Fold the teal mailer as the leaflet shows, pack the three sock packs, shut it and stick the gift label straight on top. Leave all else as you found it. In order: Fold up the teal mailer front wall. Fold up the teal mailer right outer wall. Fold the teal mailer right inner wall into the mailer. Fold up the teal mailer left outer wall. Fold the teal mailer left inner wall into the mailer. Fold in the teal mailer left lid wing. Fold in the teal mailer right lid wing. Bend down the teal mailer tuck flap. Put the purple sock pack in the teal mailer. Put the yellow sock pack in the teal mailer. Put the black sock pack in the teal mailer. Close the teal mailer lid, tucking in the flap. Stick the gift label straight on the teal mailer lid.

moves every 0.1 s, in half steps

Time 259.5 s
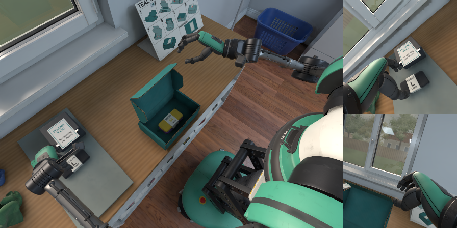C563 R514617371425566499442436550030t515524624i521569625m504569625r487570622l472572609e642635371 L403668286496600504576505435067t515494625i523412625m506412625r490460566l478461560e492622221

L494562490
L495564491
L498566495
L499564497
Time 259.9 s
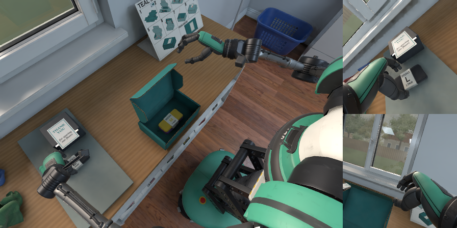C563 R514617371425567499442436550030t515524624i521569625m504569625r487570622l472572609e642635371 L402681285496600504576505435067t515494625i523412625m506412625r490460566l478461560e493625224

L500542500
L500516500
hold
hold
L499500502t500497500i500503500m500503500
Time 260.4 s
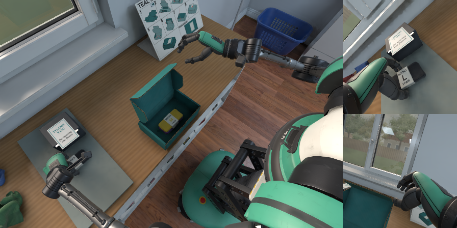C563 R514616371425566499442436550030t515524624i521569625m504569625r487570622l472572609e642635371 L402685285496600504576505435067t515495624i523412625m506412625r490460566l478461560e494626226

L496498503t500492500i500509500m500508500
Lt500488500i500512500m500512500
Lt500488500i500511500m500512500
Lt500501500i501500500m500505500
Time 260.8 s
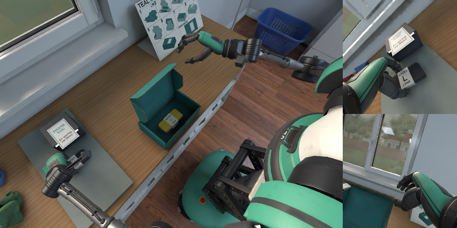C563 R514617371425567499442436550030t515524624i521569625m504569625r487570622l472572609e642635371 L401685285496600504576505435052t514489625i524421626m507421626r490460566l478461560e494626227

Lt501494500i500502500m500502499r500500499l501500499
Lt501485498i499505499m500504498r500500497l501500497
Lt502477497i499509499m499507498
Lt501480497m499508498r500500497
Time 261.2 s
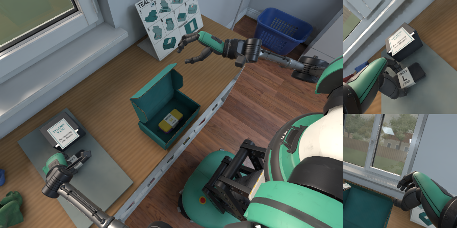C563 R514617371425566499442436550030t515524624i521569625m504569625r487570622l472572609e642635371 L401685285496600504576505435049t515486624i524422625m506422625r490460564l479461557e494626227

Lt501479496i499512498m499512497r500500497l500500498
L501498498i499513498l501500498
L501496498i499513498m500512498r500500497l501500498
Lr500500497l500499498
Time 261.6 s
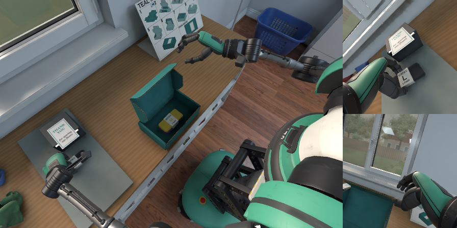C563 R514617371425566499442436550030t515524624i521569625m504569625r487570622l472572609e642635371 L401684285496600504576506435043t515483624i523425625m506425625r490460561l479461555e494626226

hold
Lt501482497r500499497l500500498
Li499509499m500508498l500499498
L504490495
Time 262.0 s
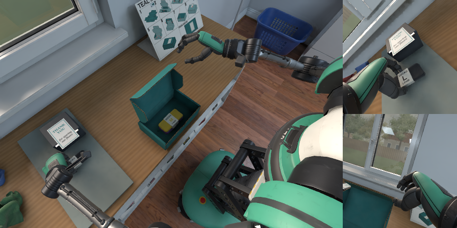C563 R514617371425567499442436550030t515524624i521569625m504569625r487570622l472572609e642635371 L402684285496600504576506435040t515482624i523427625m506426625r490459557l479459552e494626226

L512470488
L528448478t501485497i500507498m500506498r499499499l500499499
L547428471t500487498i500506499
L570432469t500489498i500505499m500505499r500499499
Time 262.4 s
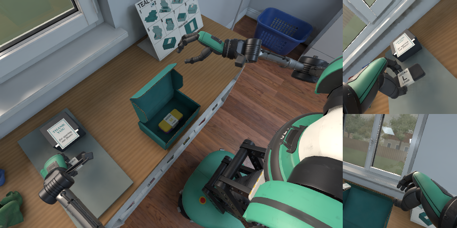C563 R514617371425566499442436550030t515524624i521569625m504569625r487570622l472572609e642635371 L408673280495600503576506435041t514482624i524426625m506426625r490459556l478458551e496625215

L593450473501500498500r500498499
L608472478m500505499e532462400
L613482486501500498500e531450408
L616486494503500499500
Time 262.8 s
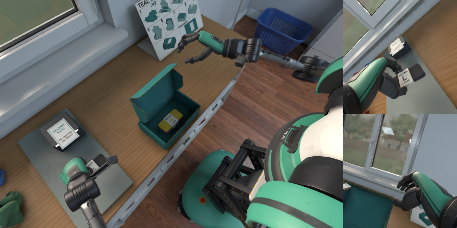C563 R514616371425566499442436550030t515524624i521569625m504569625r487570622l472572609e642634371 L430667277494600504576507435042t514483624i524426625m507426625r490457556l478458551e502617194

L617488501t501487498i499506499m500506498
L616488507t501486498
L614490512501500498500i499507499
L612492520t501485498
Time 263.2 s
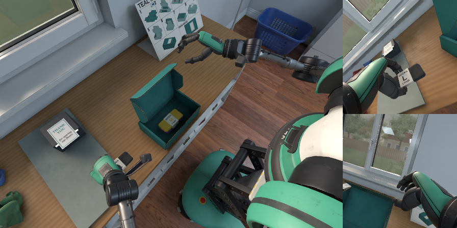C563 R514617371425566499442436550030t515524624i521569625m504569625r487570622l472572609e642634371 L454665280493600505576508435042t514483624i524426625m507426625r490457556l478458551e506606183

L611492528501500498500m499507498
L605494539503500499500
L599494552502500501500
L588492562
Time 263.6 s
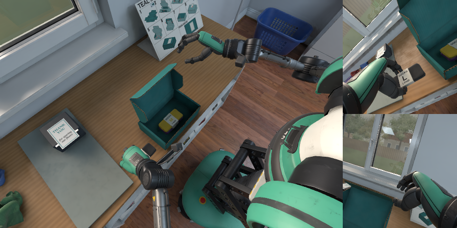C563 R514617371425567499442436550030t515524624i521569625m504569625r487570622l472572609e642634371 L473664287493600506576509436041t514482624i523426625m506426625r490457556l478458551e509613184

L575492567
L565496569t501487498m500506499
L560496569
L558496568
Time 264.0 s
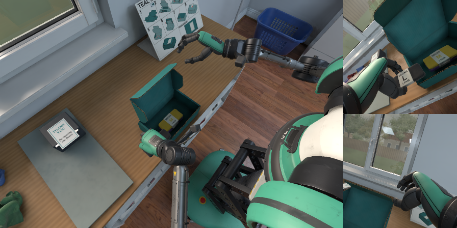C563 R514617371425567499442436550030t515524624i521569625m504569625r487570622l472572609e642634371 L488663303493600505576508435041t514482624i523426625m506426625r490457556l478458551e510632198

L559496566
L561498567503500499500
L561498567
L550500571499500497500t501488498i500506499
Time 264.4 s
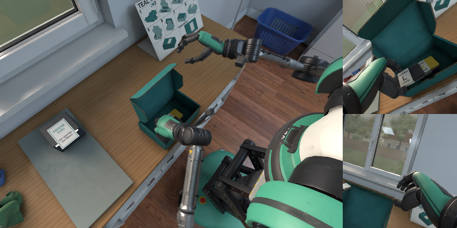C563 R514616371425567499442436550030t515524624i521569625m504569625r487570622l472572609e642634371 L500663317494600506576508435041t514482624i523426625m506426625r490457556l478458551e513643215

L534502576495500496500m500505498
L519506580495500493500t501489498
L505510582493500492500e497504594
L490530562493502492500t501487498m500506499
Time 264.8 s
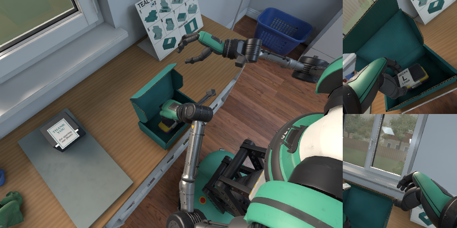C563 R514617371425567499442436550030t515524624i521569625m504569625r487570622l472572609e642635371 L503665334499600501576502435042t514483624i524426625m506426625r490457556l478458551e514647235

L477562525t502484498i499507499m500507499
L479578499501500498500t502483497i499508498m500508498
L486566491t502481497i499511498m499510498
L496540494t501490499i500505499m500505499
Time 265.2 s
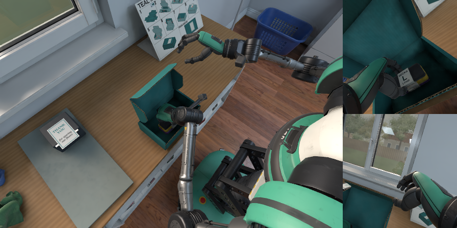C563 R514616371425567499442436550030t515524624i521569625m504569625r487570622l472572609e642635371 L500679334500600500576500435041t514482624i524427625m506426625r490457556l478458551e516648235

L501518498t500501500i500499500m500499500
Lt500501500i500498500m500498500
Lt500502500i500498500m500497500
Lt500502500i500498500m500498500
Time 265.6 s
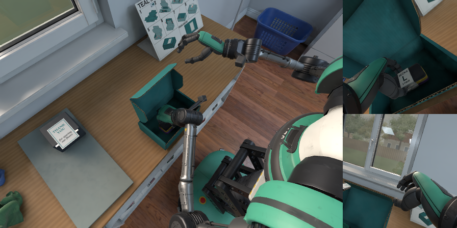C563 R514617371425566499442436550030t515524624i521569625m504569625r487570622l472572609e642635371 L500680335500600500576500435046t514485624i524424625m506424625r490457556l478458551e516648234

Lt500502500i500497500m500497500
Lt500508500i500490500m500492500r500502504l501502502
Lt501510500i500488500m500489500r500501504l500501503
Lt501508500i500491500r500502507l501502506
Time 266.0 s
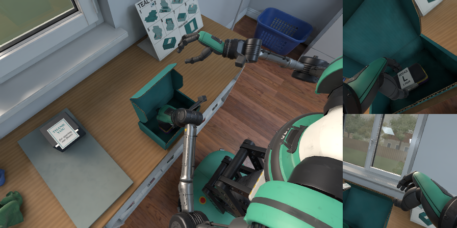C563 R514617371425566499442436550030t515524624i521569625m504569625r487570622l472572609e642635371 L500680334500600500576500435061t514492625i524415625m506416625r490459559l479459553e516648234

Lt501503500l500501504
Lm500499500r500500504
Lr500500502l500500502
Lr500500502
hold
Lr500500502l500500501
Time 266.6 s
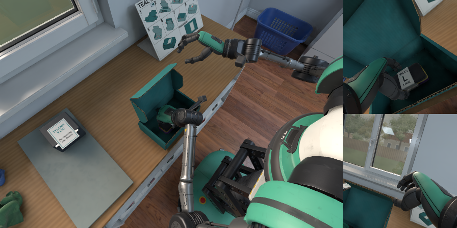C563 R514617371425566499442436550030t515524624i521569625m504569625r487570622l472572609e642635371 L500680334500600500576500435068t515495625i524412625m507412625r490459566l478460559e516648234

hold
hold
L498466499r500501500l501501501
L500434500
L511424505
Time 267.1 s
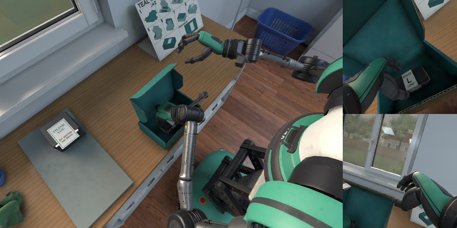C563 R514617371425566499442436550030t515524624i521569625m504569625r487570622l472572609e642635371 L500673334500600501576500435068t515495625i524412625m507412625r490460566l479461560e515648235

L523440502
L522458473503500504500
L512476437505500507500e493496437
L497490419506500510500e491490407
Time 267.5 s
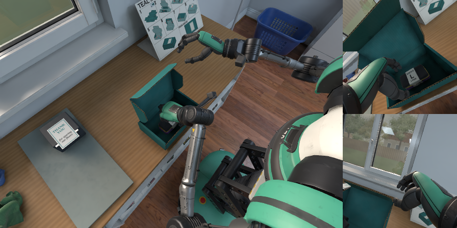C563 R514617371425566499442436550030t515524624i521569625m504569625r487570622l472572609e642635371 L504664327496600503576505435068t515495625i524412625m507412625r490460566l479461560e514647232

L482494416507500508500e490480400
L459496418505506504500e483464392
L439494420500512500500e476444389
L425494420498514499500
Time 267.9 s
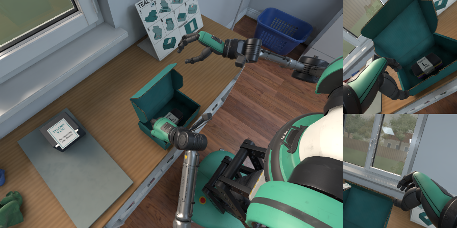C563 R514617371425566499442436550030t515524624i521569625m504569625r487570622l472572609e642635371 L496663312494600506573509432068t515495625i524412625m507412625r490460566l479461560e511640210

L425496420498516499500
L427494425496522498500
L433490437496526498500
R497500496501500503500 L451486468498530499500
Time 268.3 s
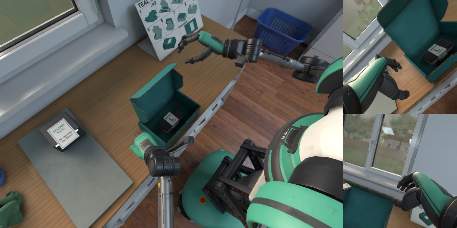C563 R514616371425566499442436550030t515524624i521569625m504569625r487570622l472572609e642635371 L482661297496600505562507422068t515495625i524412625m507412625r490460566l479461560e507620190

R495500493503500504500 L470486497498534499500
R491502487505500504500 L475482515498536499500
R487502481505500504500 L472482522496538498500
R484502473505500504500 L466480528498538499500
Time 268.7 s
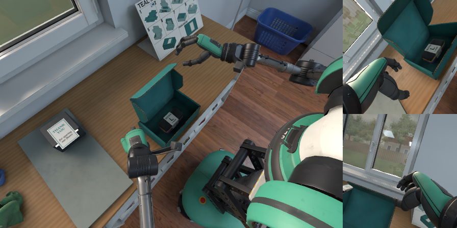C563 R512617368423564500444433548030t515524624i521569625m504569625r487570622l472572609e640638369 L475657298498600504541505409068t515495625i524412625m507412625r490460566l479461560e503615191

R481502466504500506500 L462478533498538499500
R476504462504500506500 L458478537498536499500
R473504458504500506500 L453476542497536501500
R471504455505500504500 L450476545497538501500
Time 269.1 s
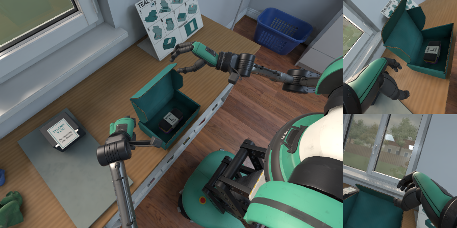C563 R507618359421561502447429546030t515524624i521569625m504569625r487570622l472572609e634644363 L465652307500600503512503401068t515495625i524412625m507412625r490460566l479461560e498620203

R468504451505500504500 L446474547497538501500
R467504449505498507500e460526468 L443472550497538501500
R466504446505500507500e462524464 L442470552497538501500
R465506443505500507500 L441470554497536501500
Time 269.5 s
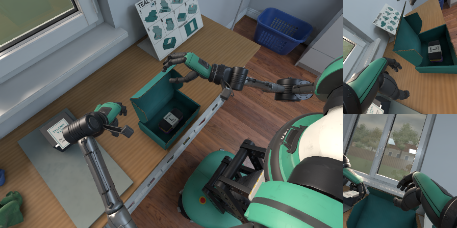C563 R500618348418557505450425543030t515524624i521569625m504569625r487570622l472572609e626649356 L454646317501600501484501401068t515495625i524412625m507412625r490460566l479461560e491621223

R466504446504500506500 L442470552498534504500
R478504463 L462482533498522504500
hold
hold
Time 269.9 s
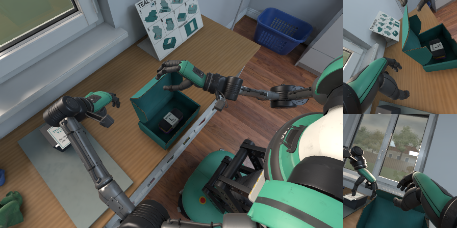C563 R495619342417556505451424542030t515524624i521569625m504569625r487570622l472572609e620652349 L447643323500600500472500404068t515495625i524412625m507412625r490460566l479461560e488615238

hold
L500498500500500500500
R499500502 L502500505500502500500
R491504509 L518500531500510500500
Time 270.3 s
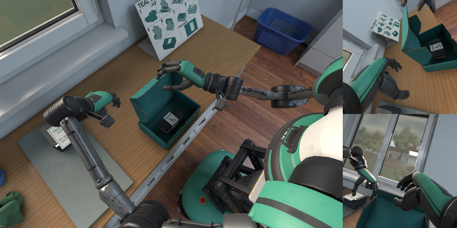C563 R496619342417556505451424542030t515524624i521569625m504569625r487570622l472572609e620652350 L447643323500600500471500404068t515495625i524412625m507412625r490460566l479461560e488615238

R486508515 L538502556500520500500
R485510517 L550500571500526500500
R489512515 L552500572500524500500
R491512509 L558500570500520500500
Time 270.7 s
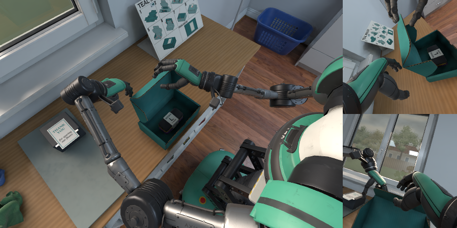C563 R493622345417556505451424542030t515524624i521569625m504569625r487570622l472572609e619652350 L457643338500600500455500411068t515495625i524412625m507412625r490460566l479461560e489614250

R493512505 L560498569500516500500
R496514505 L563498568502512501500
R498516504 L565496569502510501500
R499518502502498501500 L568498566500512500500
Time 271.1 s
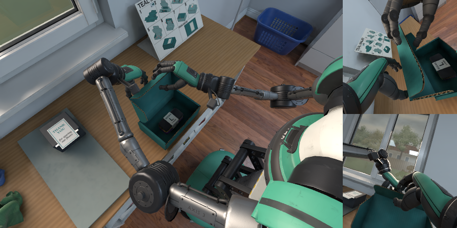C563 R492624346417556505451424542030t515524624i521569625m504569625r487570622l472572609e620652349 L468643350500600500448500415068t515495625i524412625m507412625r490460566l479461560e493614261

R503520499 L566498561500512500500
R513522491500500500500 L560498537
R526522479 L553500514
R533520467e536510480 L545502495
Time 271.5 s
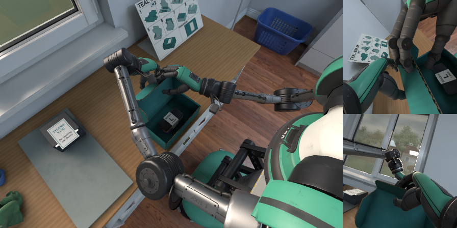C563 R495629344417555505451423542031t515524624i521570625m504570625r487570622l472572609e624654346 L482643359500600499443499418068t515495625i524412625m507412625r490460566l479461560e496614267

R537522464 L538502485
R536526466 L531504482e493516472
R533530469m499499500 L525506481
R529534472 L523508480501502498500
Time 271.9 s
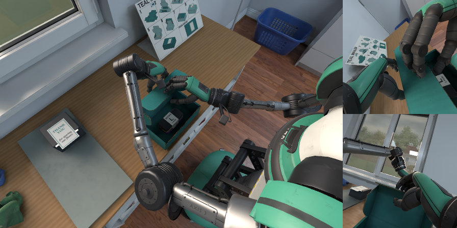C563 R503635337417555505451423542030t515524624i521569625m504570625r487571622l472572609e633656341 L488645355500600500443500418068t515495625i524412625m507412625r490460566l479461560e495618262

R525538476 L520510481
R516536485 L516510485
R508532493r500496499 L510508489
R501530498 L508508493
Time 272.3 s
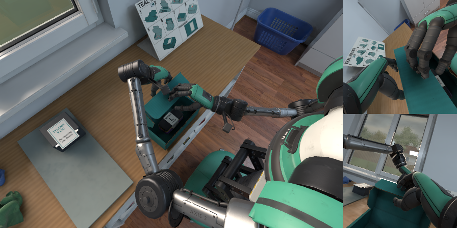C563 R506640334417555505451423541030t515524624i521569625m503569625r487572622l472572609e639657334 L491646353500600500443500418068t515495625i524412625m507412625r490460566l479461560e495621258

R497530501r500495499 L505512494
R496532503 L508518493
R496534503r500495499 L508524493
R496526503r500496500 L504518495
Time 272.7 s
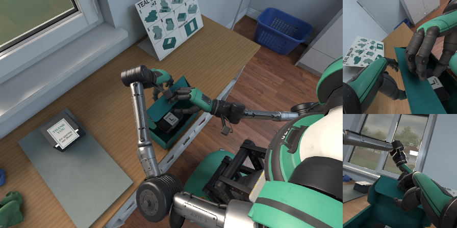C563 R506646334417555505451423541030t515524624i521569625m503569625r488568620l472572609e641657331 L493650351500600500443500418068t515495625i523411625m507412625r490460566l479461560e496623256

hold
hold
hold
Rr500501501 L503502499i501501500
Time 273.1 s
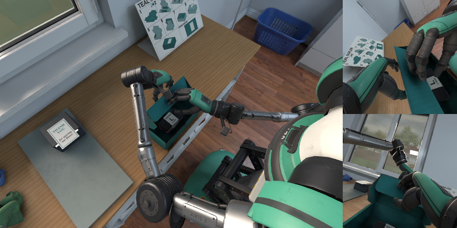C563 R506647334417555505451423541030t515524624i521569625m503569625r488567621l472572609e641657330 L493650351500600500443500418068t515495625i523411625m507412625r490460566l479461560e496624255

R499506502r499502501 L504504497
R511520490r499503501 L508520493
R525534476r499503501e532496462 L513538486500502500500
R525536475r499503501e534496456 L513542486i501501501
